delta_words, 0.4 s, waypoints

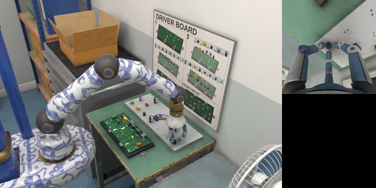R 155 846 908, 1 100 1, 60 -1 80, 24, tips 0 -20 147, 17 10 146, -18 10 147. Base. Camera 879, 0 55 84, 100 1 0

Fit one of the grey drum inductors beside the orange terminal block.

R down 12 tipaway 0 close 10t500505500i496498501m505497500 B500500500
